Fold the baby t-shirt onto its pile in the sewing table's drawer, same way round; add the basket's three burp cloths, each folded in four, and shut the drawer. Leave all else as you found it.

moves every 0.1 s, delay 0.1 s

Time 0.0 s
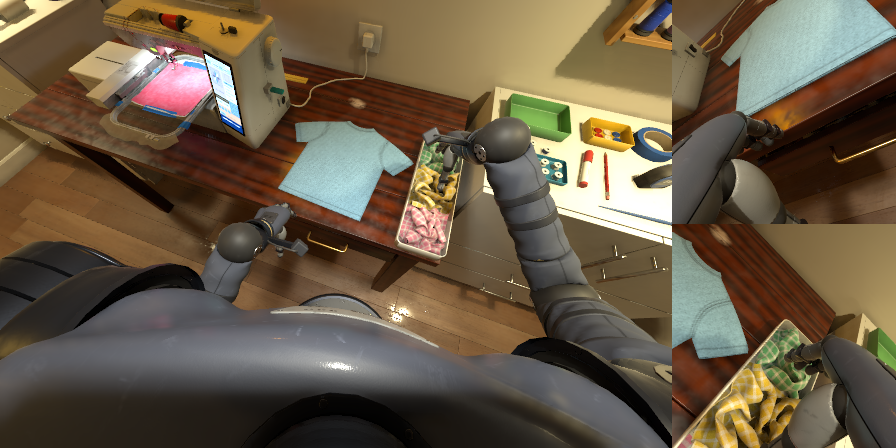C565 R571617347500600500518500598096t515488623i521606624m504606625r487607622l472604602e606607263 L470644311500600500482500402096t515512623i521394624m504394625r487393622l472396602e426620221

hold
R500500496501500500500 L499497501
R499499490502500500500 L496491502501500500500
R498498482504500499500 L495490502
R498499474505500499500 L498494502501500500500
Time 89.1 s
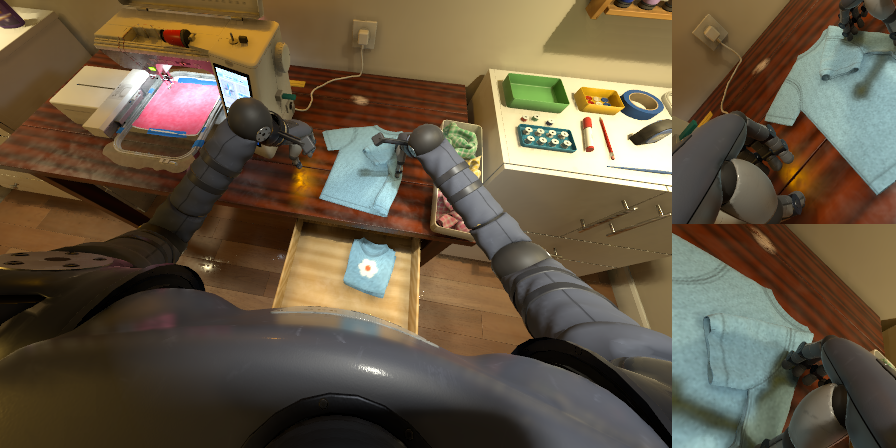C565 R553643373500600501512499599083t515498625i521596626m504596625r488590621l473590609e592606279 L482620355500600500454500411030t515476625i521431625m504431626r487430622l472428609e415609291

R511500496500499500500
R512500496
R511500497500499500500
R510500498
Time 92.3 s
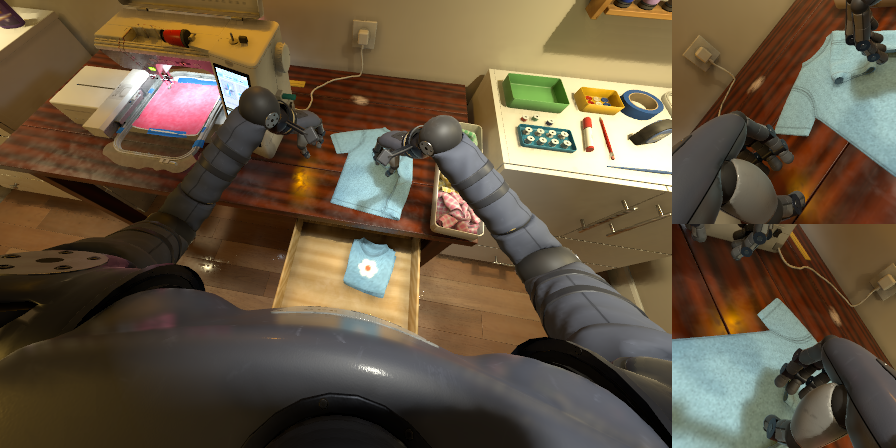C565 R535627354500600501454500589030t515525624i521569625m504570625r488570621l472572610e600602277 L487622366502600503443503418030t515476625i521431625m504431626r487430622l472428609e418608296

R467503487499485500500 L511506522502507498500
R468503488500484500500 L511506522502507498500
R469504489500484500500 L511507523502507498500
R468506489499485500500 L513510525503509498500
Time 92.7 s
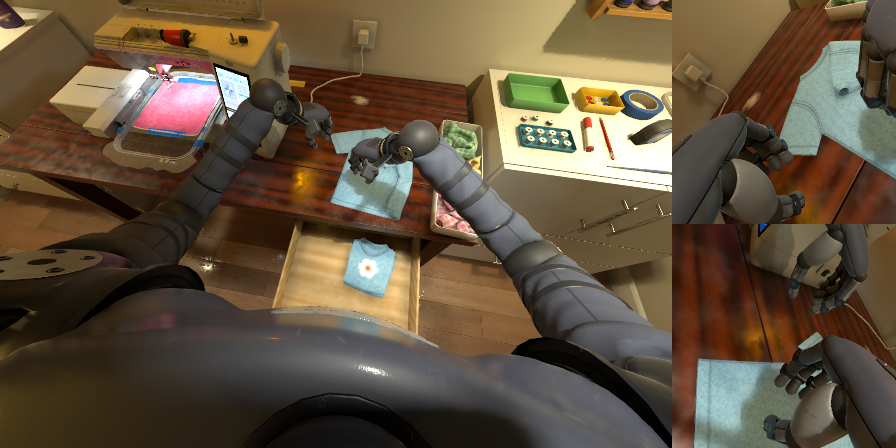C565 R520628348501600500434500575030t515525624i521569625m504570625r488570621l472572610e595603280 L492624376505600505435507425030t515476625i521431625m504431626r487430622l472428609e423606301

R467508488499485500500 L515514527503513498500
R468512490499485499500 L514518528503514497500
R471516492499485499500 L513522527503514496500
R478518494500487499500 L510525521503513497500
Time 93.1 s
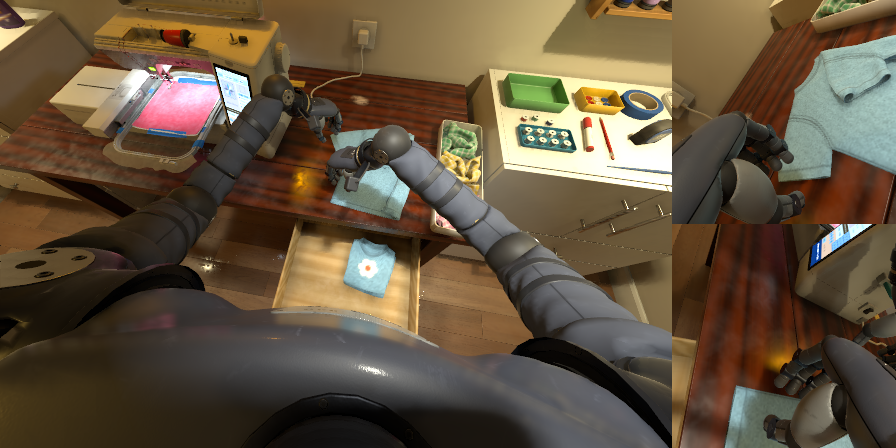C565 R506633343502600499418502557030t515525624i521569625m504570625r488570621l472572610e588604284 L499631389510599507422512439030t515476625i521431625m504431626r487430622l472428609e429603307

R487519497500491500500 L506524514502509498500
R493518499500495500500 L503521508501505499500
R497516500500498500500 L501517504
R499511500 L500510502
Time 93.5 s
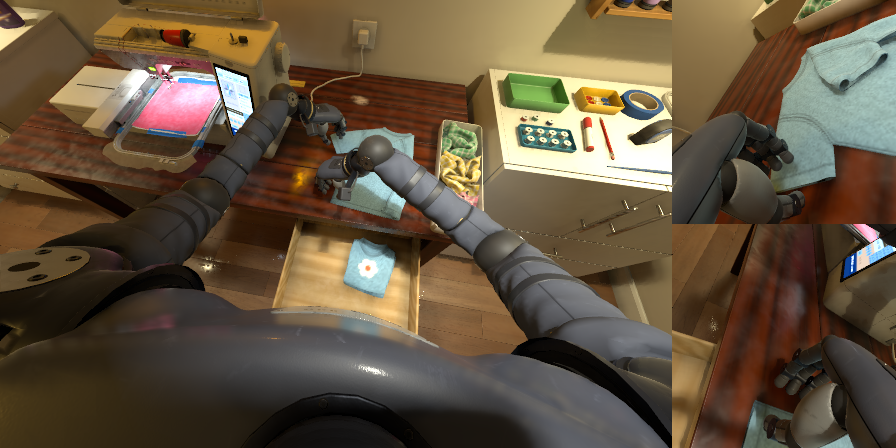C565 R500641342503600499412503547030t515525624i521569625m504570625r488570621l472572610e583605285 L501641394513599508415515449030t515476625i521431625m504431626r487430622l472428609e436601311

L500504500
hold
R500500500
hold
R500502500 L500502500
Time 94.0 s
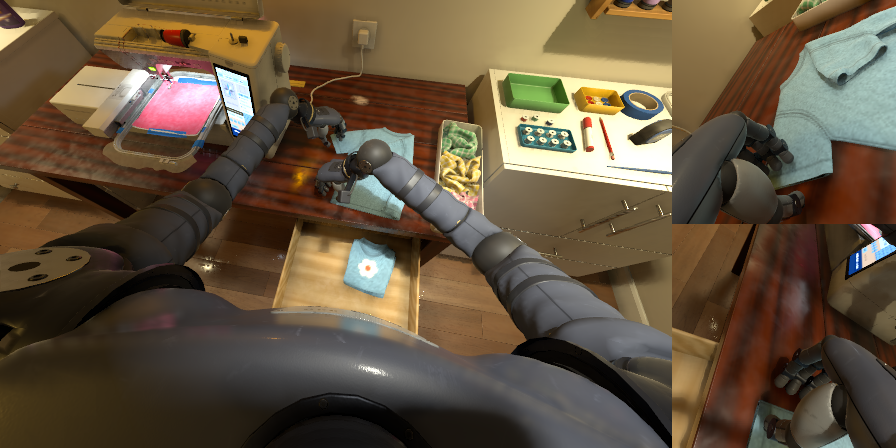C565 R500643342503600499412503547030t515525624i521569625m504570625r488570621l472572610e582606284 L501643395513599508415516449030t515476625i521431625m504431626r487430622l472428609e437602311

R500506500 L501506500
R500506500 L501506500
hold
R501504500
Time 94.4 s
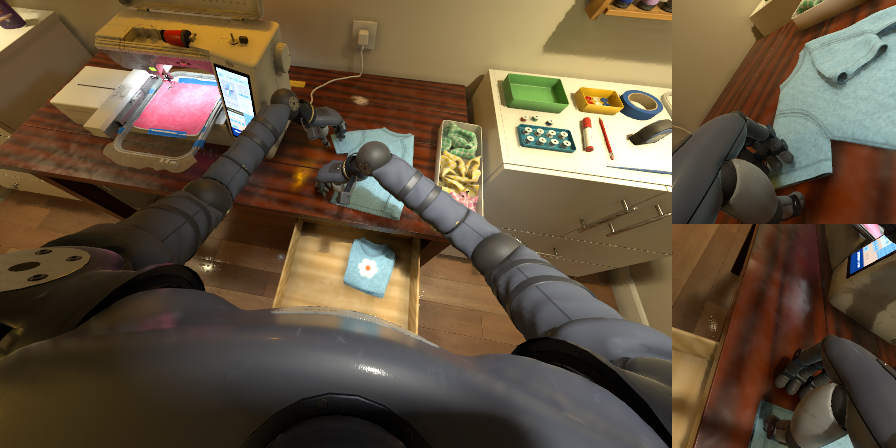C565 R500644343503600499412503547030t515524624i521569625m504570625r488570621l472572610e582606285 L501644395513599508415516449030t515476625i521431625m504431626r487430622l472428609e438602311

Lt500499500
Rt500501500i500499500l500499500 Lt500497500i500501500m500501500r500501500l500501500
Rt500505500i500495500m500496500r500495500l500495500 L501506500t500494500i500505500m500505500r500506500l500505500
Lm500505500
Rt500505500i500495500m500495500r500495500l500494500 Lt500494500i500505500m500506500r500506500l500505500
Rt500505500i500494500m500495500r500495500l500494500 Lt500494500i500505500m500506500r500506500l500506500
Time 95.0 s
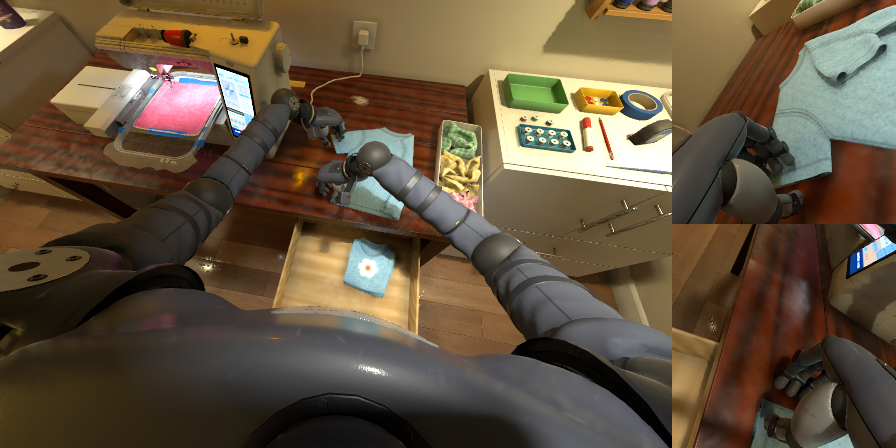C565 R500644343502600499412502547025t515527624i521566626m504567625r488566621l472568610e582606285 L501644395513599508415515449024t515474625i521435625m504434626r487435622l472432609e438602312

Rt501505500m500495500r500495500l500494500 Lt500494500i500505500m500506500r500506500l500506500
Rt501505500i500494500m500495500r500495500l500494500 Lt500493500i500505500m500506500r500506500l500506500
Rt501506500i500494500m500495500r500495500l500494500 Lt500493500i500505500m500506500r500506500l500506500
Rt500506500i500493500m500495500r500495500l500494500 Lt501493500i500505500m500506500r500506500l501506500
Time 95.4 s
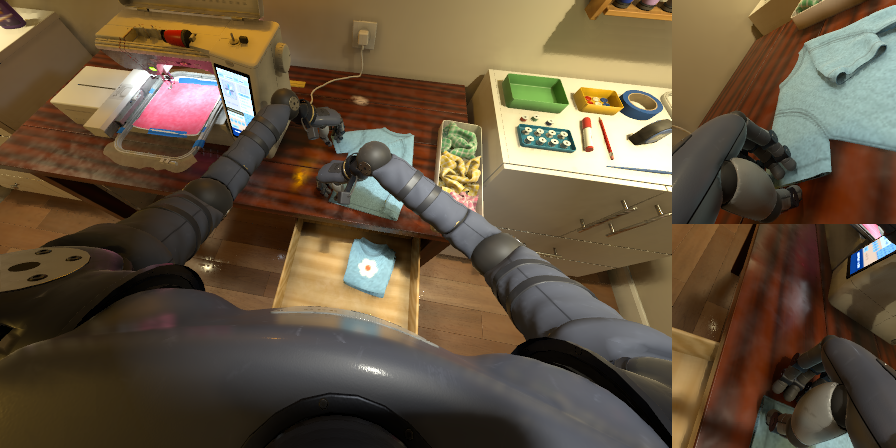C565 R500644343503600499412503547015t515531625i521561626m504561625r488560621l472561610e582606285 L502644395513599508415515449012t514469625i521441626m504442626r487442622l472439609e438602312

Rt500507499i500493499m500495500r500495500l501494500 Lt501492499i500506499m500506499r500506500l501506500
Rt500507499i500492499m500495500r500495500l501494500 Lt501492499i500506499m500506499r500506499l500506500
Rt500507499i500494499m500495500r500495500l500494499 Lt500492500i500505500m500506500r500505499l500506500
Ri500495499m500495500r500495500 Lt500494500i500504500
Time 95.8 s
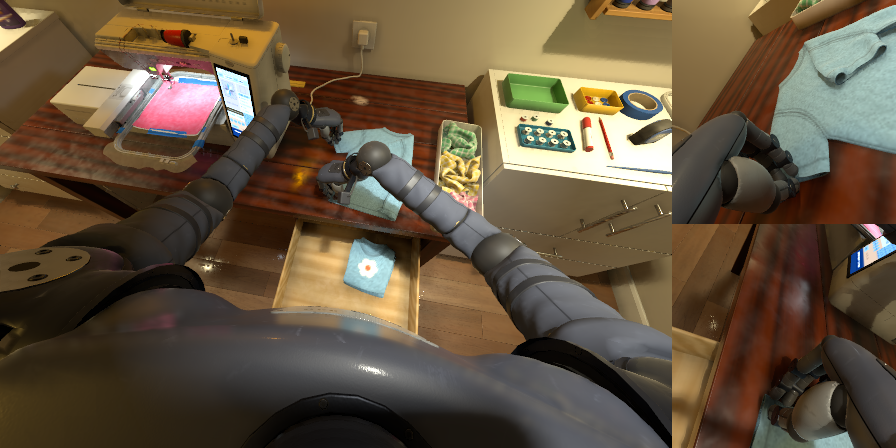C565 R500644342503600499412503547002t515536625i521553625m504555625r488554622l473553610e582606285 L502644395513599508415515449000t515460625i521447625m504449625r487450622l472447610e438602311

Rt501500500i500495499m500495500r500495500 Lt500494499i500505499
Rt501501500i500498500r500496500 Lt501487496i499509497m501505498
Rt502517494i499493497m500496497 Lt503472489i498516494m501508496
Rt504531486i498486493m500493495 Lt505460479i497522489m501511493
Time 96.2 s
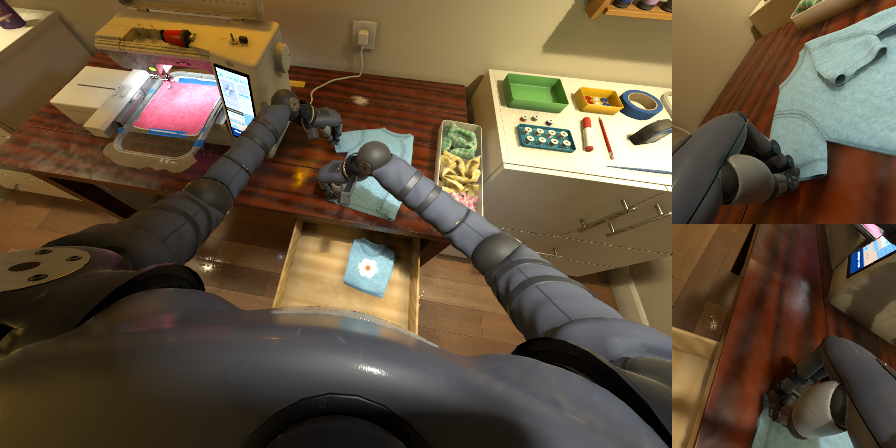C565 R500644343503600499412503547000t514538625i521549625m504549626r487548622l472549609e582606285 L502644395513599508415516449000t515458626i522449626m504452626r487453621l472451610e438602311

Rt506539479i498482490m501491494 Lt506459478i496523489
Lm501510494
Rt507534481
Rm497490495
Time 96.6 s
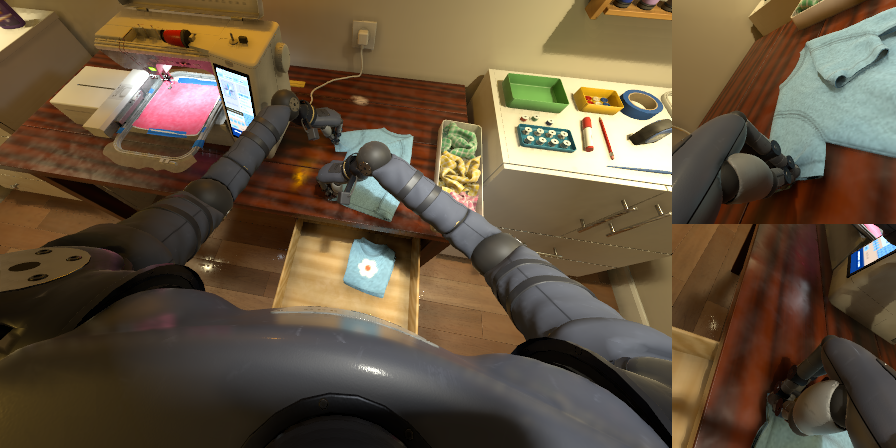C565 R500644342503600499412503547000t514544623i521548625m508550625r487547622l472549609e582606284 L502644395514599508415516449000t514451624i522449626m505453625r487453621l472451610e438602311

Lt507465480
hold
hold
hold
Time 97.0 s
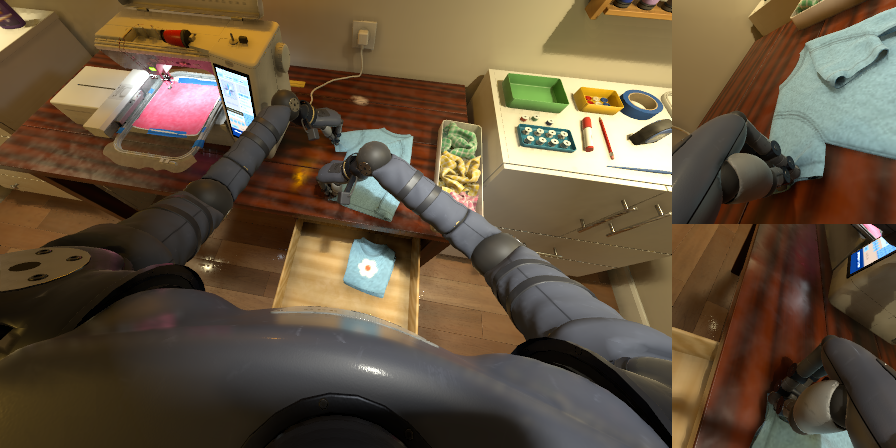C565 R500644342503600499412503547000t513546623i521548625m505550625r487547622l472549609e582606284 L502644395514599508415516449000t513450624i522450626m503454625r487453621l472451610e438602311

hold
R501502500500500501500 L499500500
R501500500500500502500 L499496500500501500500
R501498500501500503500 L500492500
R502495499502500504500 L502487500501501501500
R502492498503500506500 L504482498
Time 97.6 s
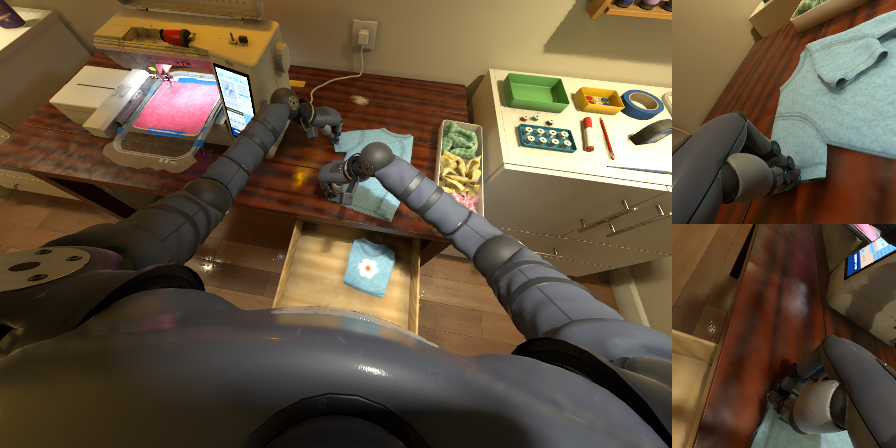C565 R500644342500600500412500547000t513546623i521549625m505550625r487547622l472549609e583606283 L502643395514599508415516450000t513450623i522450626m503454625r487453621l472451610e437602311

R502491498504500507500m500489494 L505480497501502501500
R504492498504500507500 L506480498501502502500
R505492498504500508500 L508482498501502502500t502505501i499500500m501496501r500497500l500497500
R505493498504500507500 L509485497t502506501l500496500
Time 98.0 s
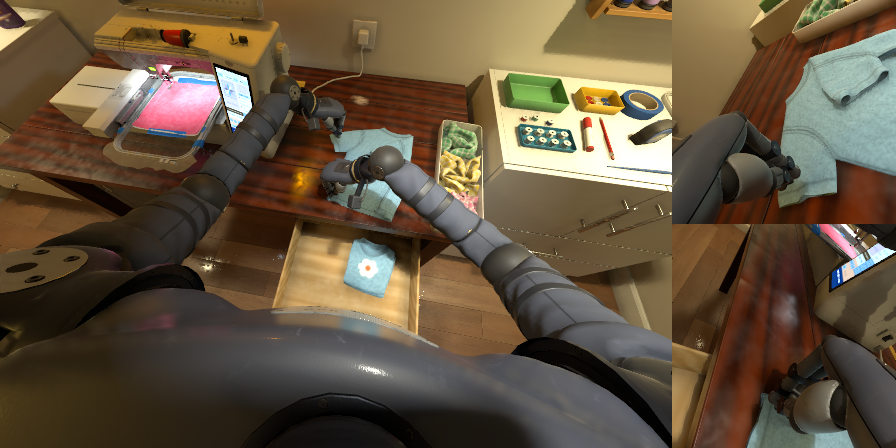C565 R501640342490599505412489546000t513547622i521549625m504550625r487547622l472549609e588608279 L504634394511599510414515452000t513450623i522450626m503454625r487453621l472451610e437600313

R504494498503500505500t505520490i498487494m501493496r500502500l500501500 L509488497500501501500
R503496499502500504500r500504500l500504500 L507491498500501501500
R502498499501500503500t505516493i499490496m501494497 L505494498t501499499i499504498m500498500
Rt503511495i499493497m500496498 L503497499t500499499
